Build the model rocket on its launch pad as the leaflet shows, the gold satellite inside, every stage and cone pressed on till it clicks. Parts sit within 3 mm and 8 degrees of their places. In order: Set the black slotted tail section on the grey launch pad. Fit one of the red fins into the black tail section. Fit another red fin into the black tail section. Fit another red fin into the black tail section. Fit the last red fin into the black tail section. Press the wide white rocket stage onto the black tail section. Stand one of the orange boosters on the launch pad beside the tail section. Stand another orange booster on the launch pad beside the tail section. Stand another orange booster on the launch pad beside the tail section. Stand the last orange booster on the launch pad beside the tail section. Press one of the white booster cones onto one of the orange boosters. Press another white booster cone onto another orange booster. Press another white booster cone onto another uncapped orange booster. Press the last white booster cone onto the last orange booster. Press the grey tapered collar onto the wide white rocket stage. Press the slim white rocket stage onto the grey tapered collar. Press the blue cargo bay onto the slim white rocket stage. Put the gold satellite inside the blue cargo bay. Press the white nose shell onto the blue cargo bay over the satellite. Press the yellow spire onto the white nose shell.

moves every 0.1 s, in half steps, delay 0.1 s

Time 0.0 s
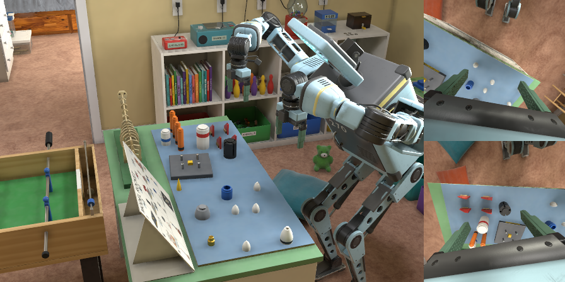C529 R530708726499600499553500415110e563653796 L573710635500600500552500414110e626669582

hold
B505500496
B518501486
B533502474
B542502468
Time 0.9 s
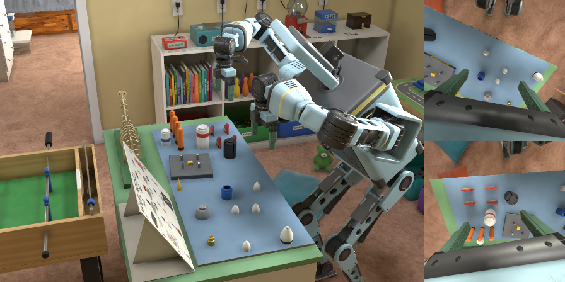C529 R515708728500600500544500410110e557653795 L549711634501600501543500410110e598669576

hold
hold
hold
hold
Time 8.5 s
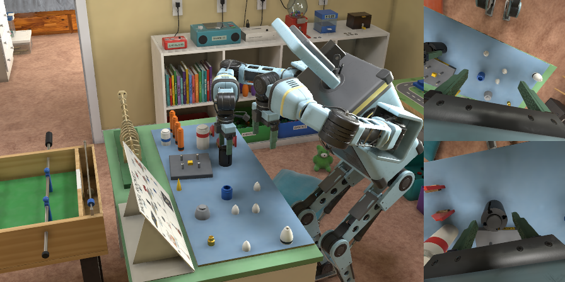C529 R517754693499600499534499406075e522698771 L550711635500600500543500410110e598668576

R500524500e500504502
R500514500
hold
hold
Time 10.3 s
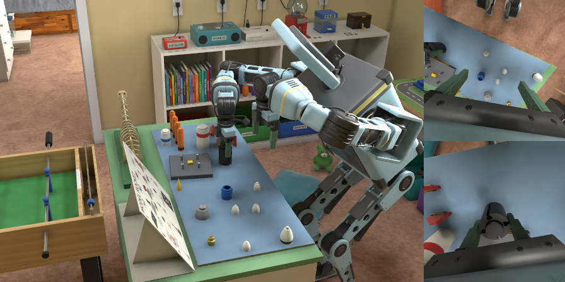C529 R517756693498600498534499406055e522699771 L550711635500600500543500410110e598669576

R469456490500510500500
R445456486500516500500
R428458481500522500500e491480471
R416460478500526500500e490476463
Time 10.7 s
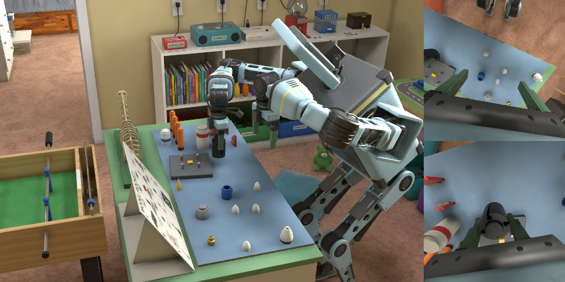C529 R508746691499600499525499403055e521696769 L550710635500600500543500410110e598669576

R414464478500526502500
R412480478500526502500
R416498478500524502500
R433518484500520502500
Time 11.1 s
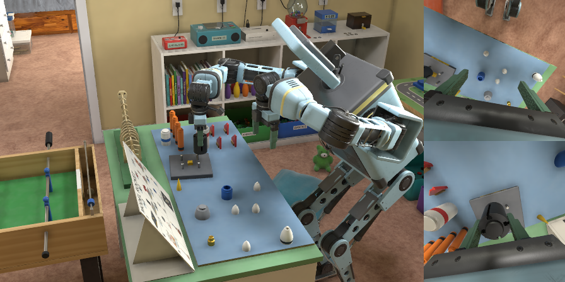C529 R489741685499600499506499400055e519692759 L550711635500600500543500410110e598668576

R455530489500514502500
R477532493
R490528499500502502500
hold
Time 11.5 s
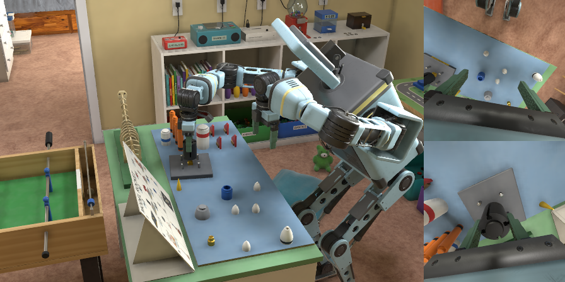C529 R480746683498600499497499400055e518695752 L550711635500600500543500410110e598669576

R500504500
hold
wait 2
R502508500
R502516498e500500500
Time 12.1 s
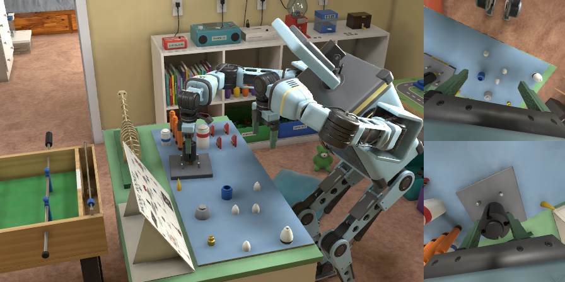C529 R480748683498600499497498400055e518696752 L550710635500600500543500410110e598668576

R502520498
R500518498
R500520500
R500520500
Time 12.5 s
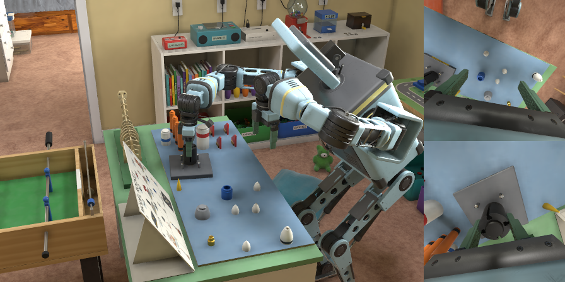C529 R481751683498600499497499400055e518697752 L550710635500600500543500410110e598669576

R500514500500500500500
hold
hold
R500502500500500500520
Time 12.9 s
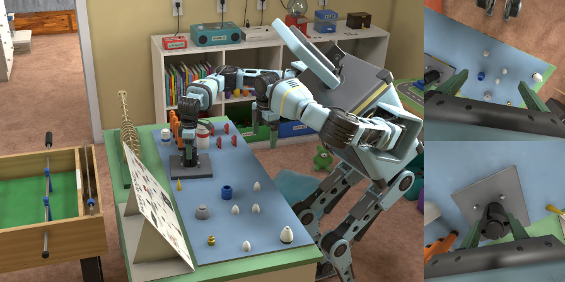C529 R481754683498600499497499400055e518698752 L550710635500600500543500410110e598669576

hold
hold
hold
hold
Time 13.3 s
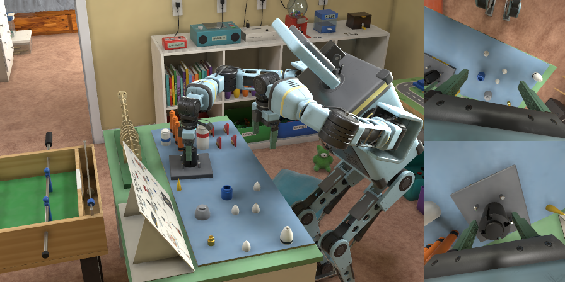C529 R481754683498600499497499400075e518698752 L550710635500600500543500410110e598669576

hold
R500476500
R500450500
R500432500
R505432505500504500500
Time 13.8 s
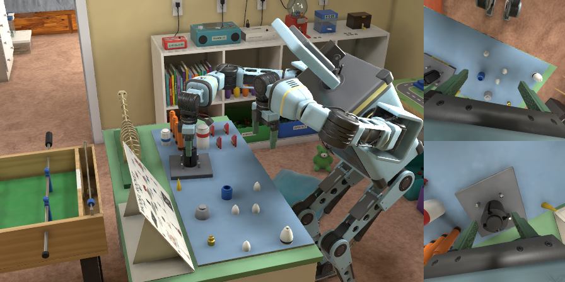C529 R481747683498600499497499400075e518696752 L550710635500600500543500410110e598669576

R532452534500526500500e509472543
R562480568500550498460e518482585
R575500583500558498460
R575510581500558498460
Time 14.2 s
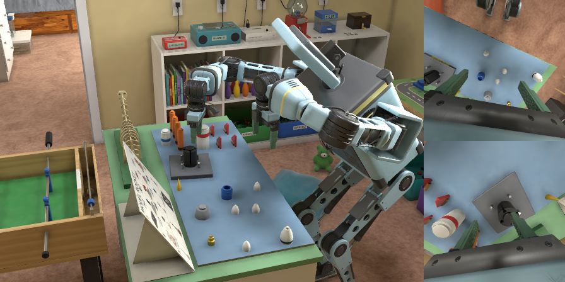C529 R489739693498600499473499404064e520691761 L550710635500600500543500410110e598668576

R575516579500558498466
R575518579500556498500
R575520579500556498500
R575520579500558500500
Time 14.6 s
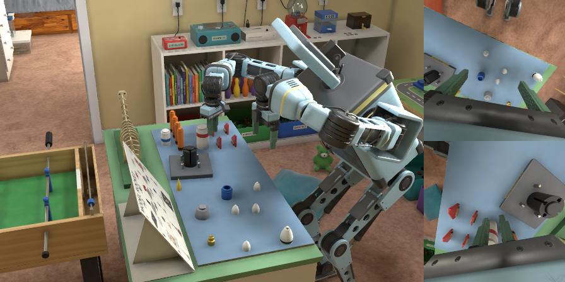C529 R505742710498600499435498424022e528693782 L550711635500600500543500410110e598668576

R573520579500558500500
R571522577500556498500
R564528568500548498500
R554532555500540498500
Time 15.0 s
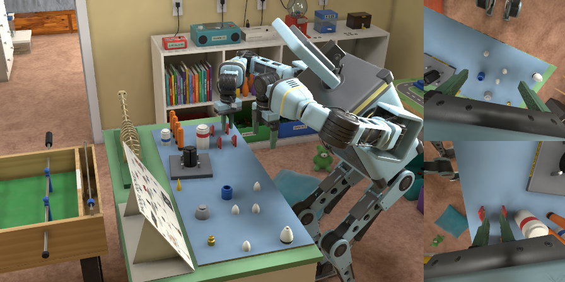C529 R521747728498600500410498457022e541697800 L550710635500600500543500410110e598668576

R534530534500526498500
R514526516500512500500
R505516507
R502506502
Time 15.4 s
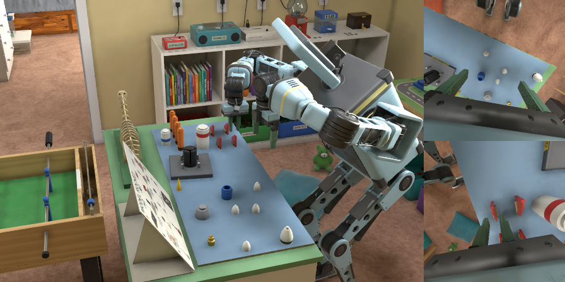C529 R527753734498600500404498473022e550699808 L550710635500600500543500410110e598668576

hold
hold
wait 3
R500516500
R500534502
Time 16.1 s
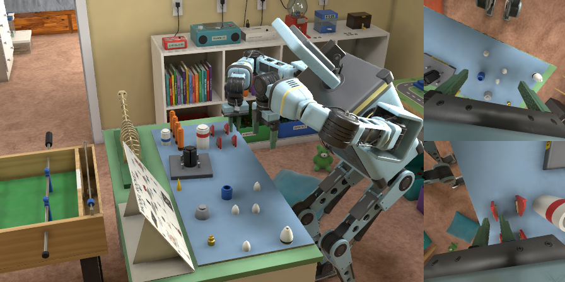C529 R527753734498600500404498473022e550699809 L550710635500600500543500410110e598668576

R498544502
R500546502
R500538502
R500524502
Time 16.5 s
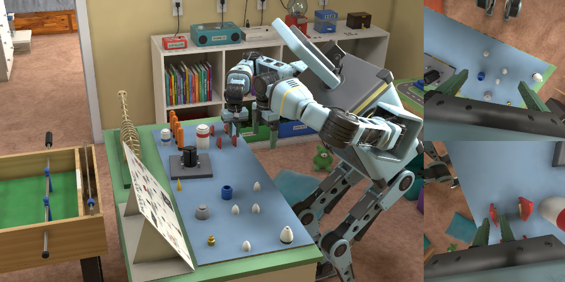C529 R527762734499600500404498473022e550701808 L550710635500600500543500410110e598668576

R500514500
hold
hold
R500500500500500498478
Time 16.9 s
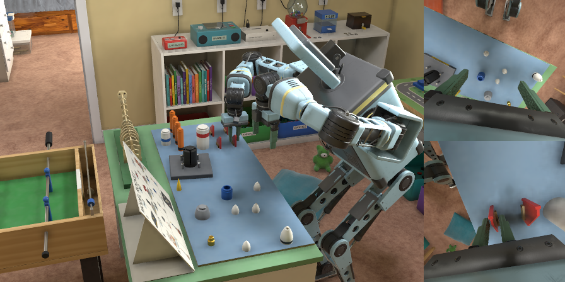C529 R527765734498600499404498473022e550702808 L550710635500600500543500410110e598668576

hold
R500500500500500500500
hold
hold
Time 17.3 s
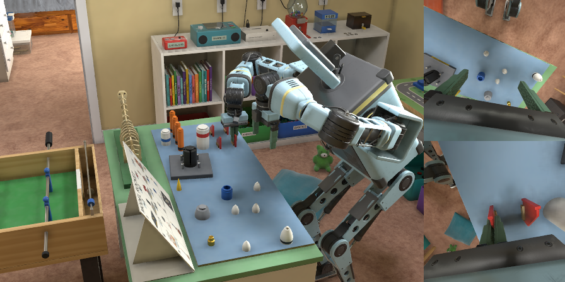C529 R527765734499600500404499473003e550702808 L550711635500600500543500410110e598668576

hold
R500476500
R496452498
R482432484500502500500e483480488 Le500502500
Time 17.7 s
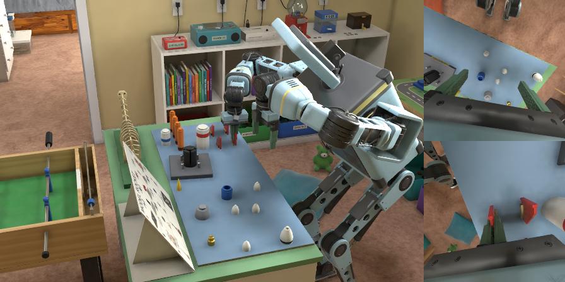C529 R527762734499600500404499473003e550701808 L550711635500600500543500410110e598668576

R464420468500504500500
R445422455500504500500
R437434450500504500500
R432442446500506500500
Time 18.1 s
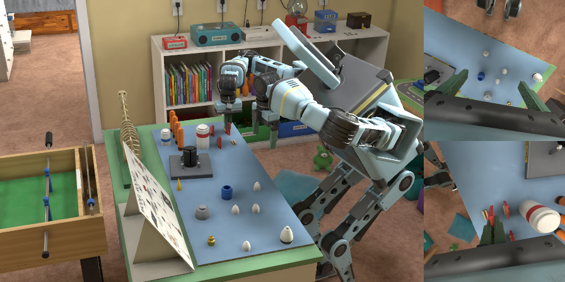C529 R518746727499600499403499475003e543697803 L550710635500600500543500410110e598669576

R428448441500506500500
R425460439500506500500e448474429
R423470437500506502500e456478426
R419478436500508502500e457484420
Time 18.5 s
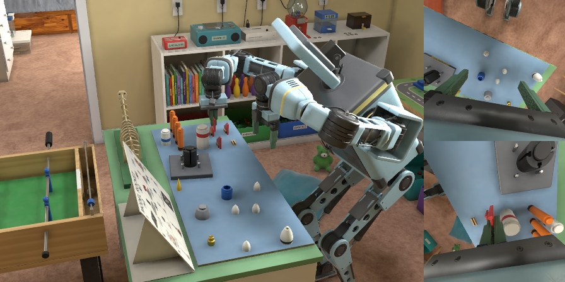C529 R502735714500600499402500480003e531692788 L550710635500600500543500410110e598668576

R417488434500508502500e460488415
R410496429500508502500e463488405
R410506429500508502500e468492400
R443522455e481508437
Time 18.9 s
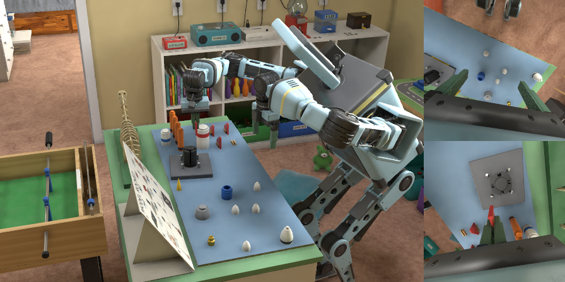C529 R484733698500600499401500486003e522689768 L550710635500600500543500410110e598669576

R480534486e494518483
R498534502e498514502
R502526502
R502516502
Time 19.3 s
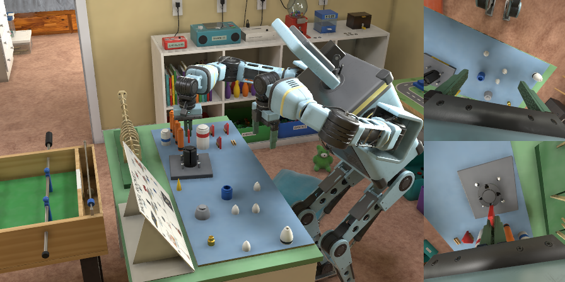C529 R479739695500600499401499487003e520691760 L550711635500600500543500410110e598669576

hold
hold
R500500500
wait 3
R500506500
R500512500502498500500
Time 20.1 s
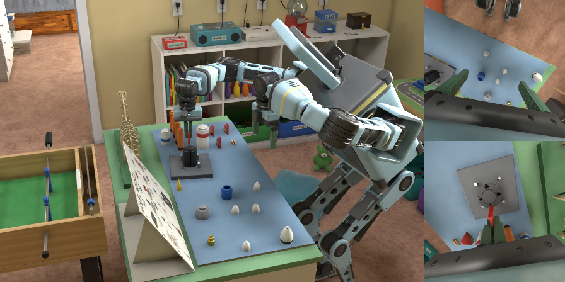C529 R479740695500600499401499487003e520691761 L550710635500600500543500410110e598669576

R500510500
R500506500500500500500
hold
hold
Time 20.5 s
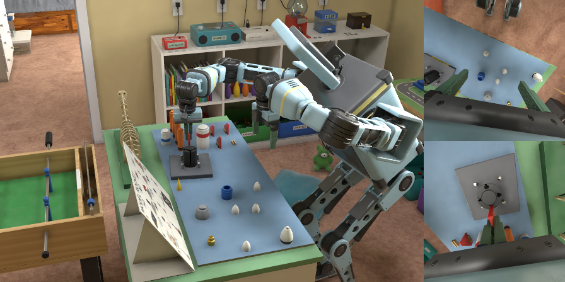C529 R479742695500600500401500486003e519692761 L550711635500600500543500410110e598669576

hold
R500500500500498500500
hold
R500504500500498500500
R500508500
hold
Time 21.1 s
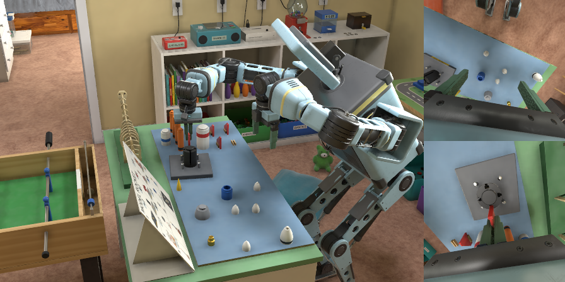C529 R479742695500600500401499485003e519692761 L550710635500600500543500410110e598669576

R500502500
hold
hold
R500520500
R500540500
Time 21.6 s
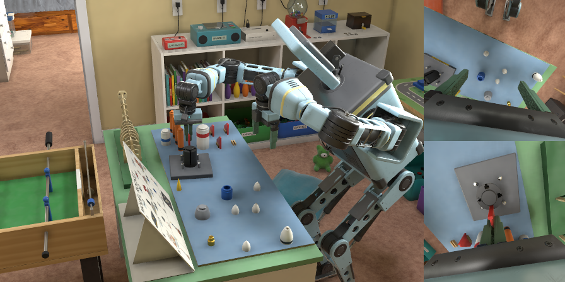C529 R479743694500600500401499485003e519693761 L550710635500600500543500410110e598669576

R500548500500502500500
R500546502
R500542502
R500534500
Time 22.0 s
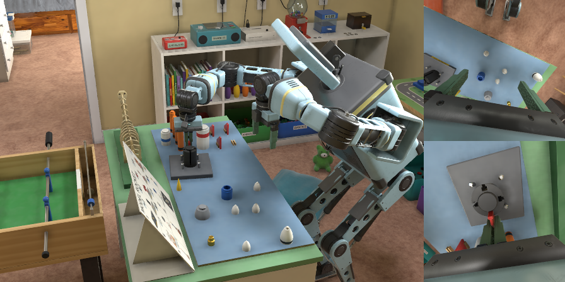C529 R479753694500600500401500486003e519697761 L550711635500600500543500410110e598669576

R500518500
hold
hold
R500502500502502500519
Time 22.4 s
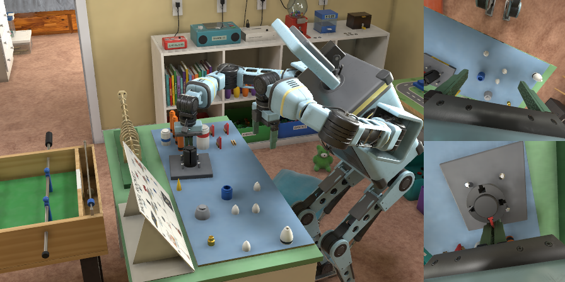C529 R479757694499600499401499486003e519699761 L550710635500600500543500410110e598669576

hold
R500502500500500500500
hold
hold
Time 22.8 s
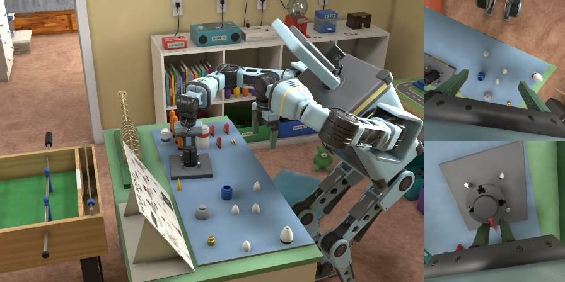C529 R479757694499600500401499486022e519699761 L550711635500600500543500410110e598669576

hold
R500478500e502482502
R500454500
R500440500
R505442505
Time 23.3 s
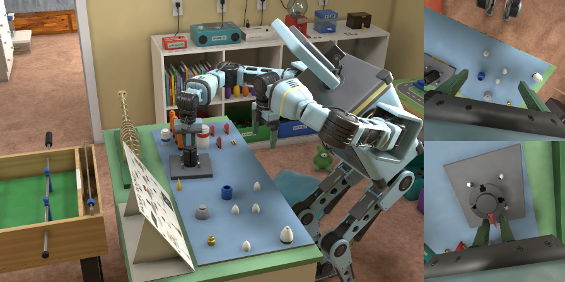C529 R479752695499600500401499486022e519696761 L550710635500600500543500410110e598669576

R529452532500496500500
R555464561500492500500
R568476574500492500500
R571486577500492498492e540496589
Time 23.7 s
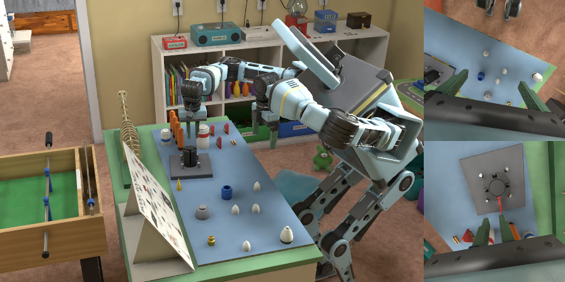C529 R485742701499600500401499483022e522693770 L550711635500600500543500410110e598669576

R572494577500490498500e548498590
R572500577500490498500
R566512572500492498500
R557526563500492498500
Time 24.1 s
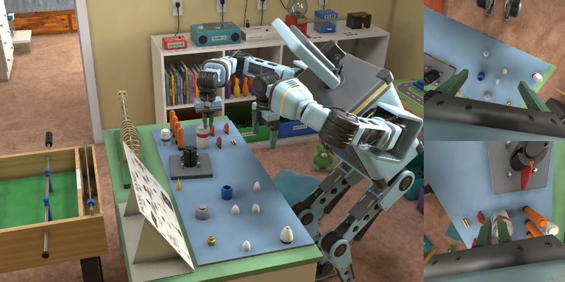C529 R500740719498600500403498477014e532693789 L550710635500600500543500410110e598669576

R541542543
R525554527500496500500
R512550514
R505536507
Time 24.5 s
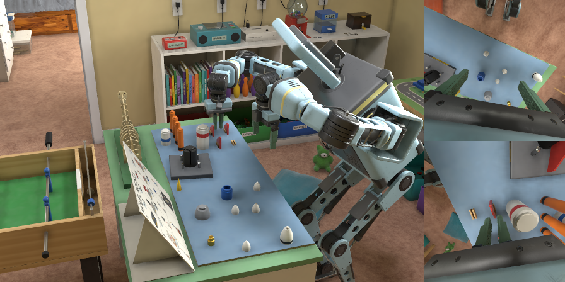C529 R509748729498600499404498472014e541697800 L550711635500600500543500410110e598669576

R502518500
hold
hold
hold
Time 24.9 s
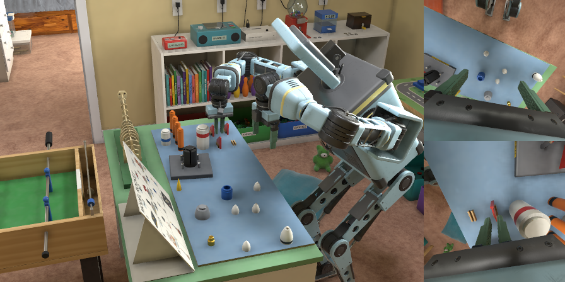C529 R510753729499600499404498472014e541699801 L550710635500600500543500410110e598669576

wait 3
R500516502
R500534502
R500544502
R500546500
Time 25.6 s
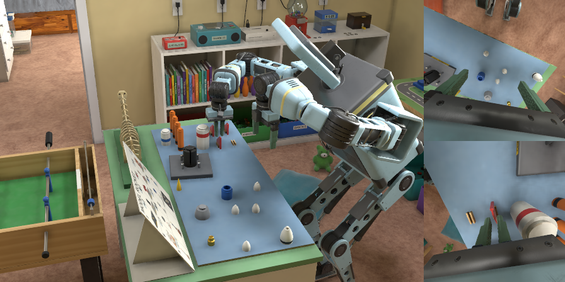C529 R510758730499600499404498472014e541700801 L550710635500600500543500410110e598669576

R500536500
R500524500
R500514500
hold
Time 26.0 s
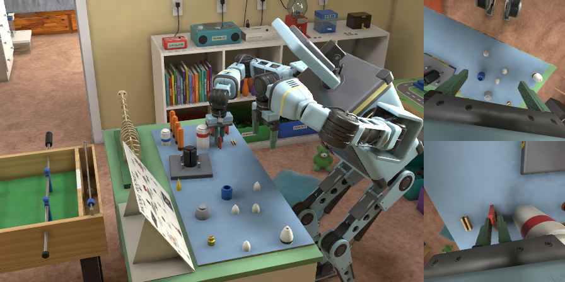C529 R510765730499600499404499472014e541702801 L550710635500600500543500410110e598669576

R500502500
R500500500500500500486
hold
hold
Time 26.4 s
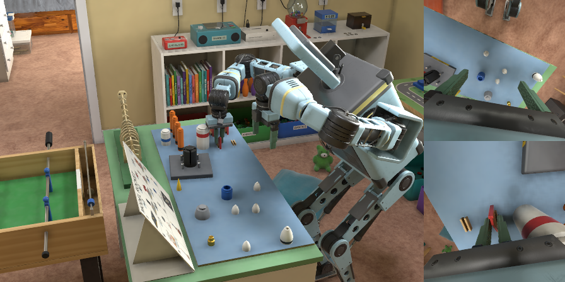C529 R510765730499600499404499472007e541702801 L550710635500600500543500410110e598669576

hold
hold
hold
R500478500e500490500
R498454498e498482498
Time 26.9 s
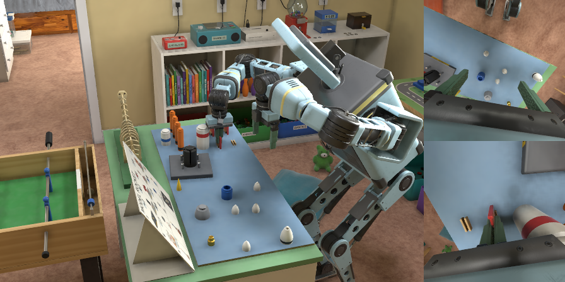C529 R510765730499600499404499472003e541702801 L550711635500600500543500410110e598669576

R491430489500492498500e491480491
R482414478500482498500e480476480
R473408471500476500500
R468412464500470500500
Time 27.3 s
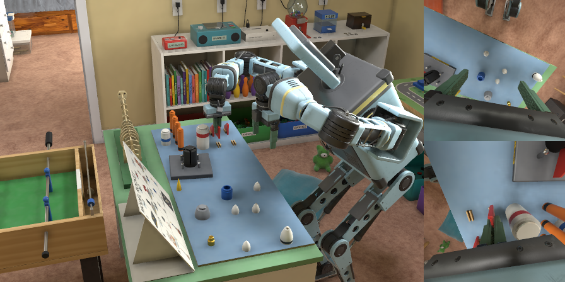C529 R507748727499600499407499464003e539697799 L550711635500600500543500410110e598669576

R461422455500462500500
R454436446500454500500
R448458442500450500500
R447478439500448500500e464482431
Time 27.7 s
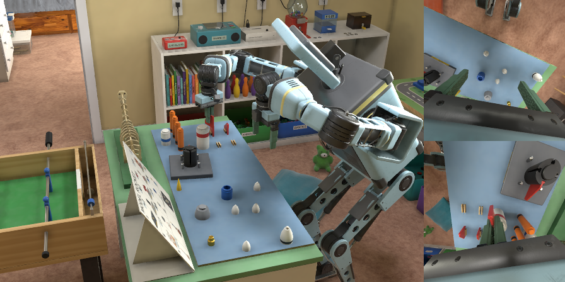C529 R498732716499600499422499437003e531692788 L550710635500600500543500410110e598669576

R445492439500448502500e466484430
R445500439500448502500e470492432
R447504439500446502500e472498428
R447502439500446502500e475498423
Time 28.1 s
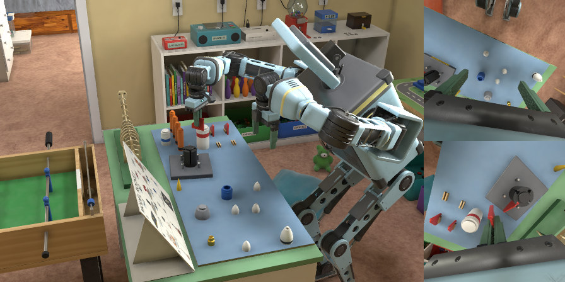C529 R487731702500600499453499412003e523689772 L550711635500600500543500410110e598669576

R447502439500448500500e479498421
R445504437500446502500e484496418
R443510435500444502500
R443516437498444502500
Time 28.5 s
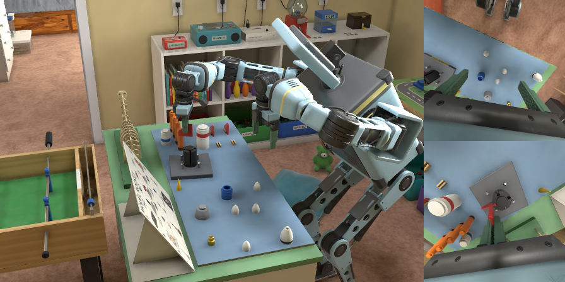C529 R475732688500600499492499400003e519688754 L550710635500600500543500410110e598669576

R464528460500464502500
R488534486500488502500
R498530502
R500524504
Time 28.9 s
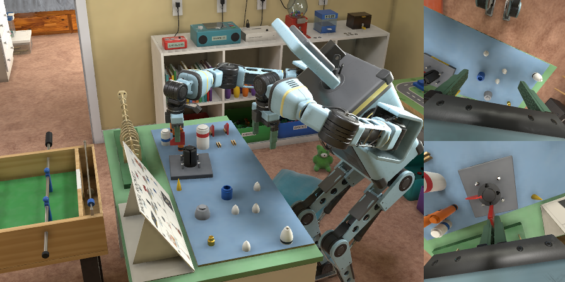C529 R469738681499600499514499401003e518691741 L550711635500600500543500410110e598669576

R500514500
hold
hold
hold
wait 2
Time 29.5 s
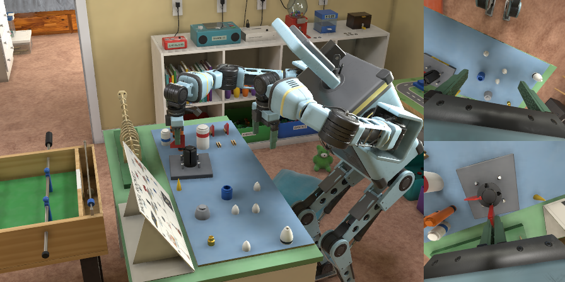C529 R469740681499600499513499401003e517693742 L550710635500600500543500410110e598669576

hold
R502506500500498500500
R502512500
R500510500
R500506500
hold
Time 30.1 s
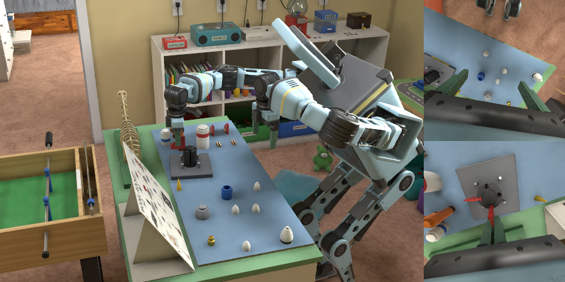C529 R469742681499600499514499401003e517694742 L550711635500600500543500410110e598669576

hold
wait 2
R500500500500502498500
R500504500
R500508500
